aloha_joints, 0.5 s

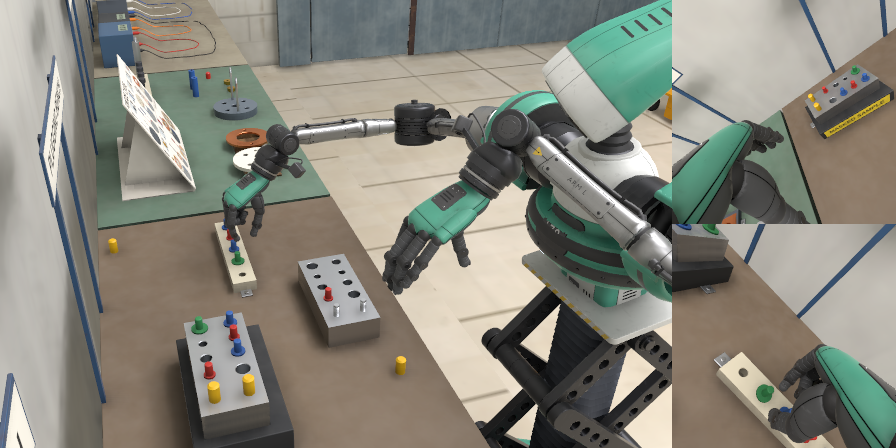R joints 60 69 -49 83 78 -57 -1, 587 -427 89, 2 2 -100, 99 17 2, 12, tips 15 27 124, 15 67 126, 6 43 74, -10 40 66, -21 39 59. L joints 117 51 -76 116 81 -96 63, 458 137 331, 0 0 -100, -100 0 0, 96, tips 15 12 123, 21 -106 124, 4 -106 125, -13 -107 122, -28 -104 102. Torso joints 259. Base. Camera 869 822 880, -32 -80 -52, -93 37 0
[2.041, 0.890, -1.320, 2.019, 1.422, -1.671, 1.100, 1.00, 0.015, 0.012, 0.123, 0.021, -0.106, 0.124, 0.004, -0.106, 0.125, -0.013, -0.107, 0.122, -0.028, -0.104, 0.102, 1.043, 1.197, -0.848, 1.443, 1.361, -0.992, -0.017, 0.13, 0.015, 0.027, 0.124, 0.015, 0.067, 0.126, 0.006, 0.043, 0.074, -0.010, 0.040, 0.066, -0.021, 0.039, 0.059, 0.259, 0.000, 0.000, 0.000]

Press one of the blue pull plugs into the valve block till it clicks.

[2.041, 0.890, -1.320, 2.019, 1.422, -1.671, 1.099, 1.00, 0.015, 0.012, 0.123, 0.021, -0.106, 0.124, 0.004, -0.106, 0.125, -0.013, -0.107, 0.122, -0.028, -0.104, 0.102, 1.075, 1.114, -0.849, 1.209, 1.413, -0.980, -0.214, 0.13, 0.015, 0.027, 0.124, 0.015, 0.066, 0.126, 0.006, 0.043, 0.074, -0.010, 0.041, 0.066, -0.021, 0.040, 0.060, 0.260, 0.000, 0.000, 0.000]
